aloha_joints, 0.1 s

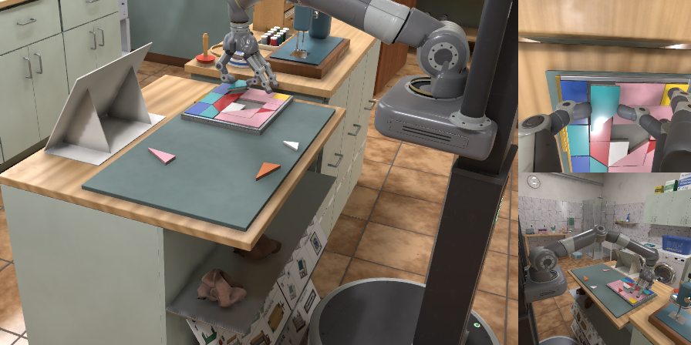R joints -15 68 -56 70 29 84 109, 711 -160 59, -5 -1 -100, -99 -11 5, 38, tips 0 -32 158, 30 110 168, 0 29 160, -30 111 168. Torso joints 780. Base. Camera -215 1496 756, 40 -78 -48, -88 -48 5
[-0.264, 1.191, -0.970, 1.222, 0.504, 1.461, 1.903, 0.25, 0.000, -0.032, 0.158, 0.030, 0.110, 0.168, 0.000, 0.029, 0.160, -0.030, 0.111, 0.168, 0.780, 0.000, 0.000, 0.000]

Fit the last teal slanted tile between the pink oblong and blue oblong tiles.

[-0.258, 1.197, -0.967, 1.209, 0.515, 1.454, 1.909, 0.23, 0.000, -0.031, 0.157, 0.030, 0.111, 0.167, 0.000, 0.028, 0.159, -0.030, 0.111, 0.168, 0.780, 0.000, 0.000, 0.000]
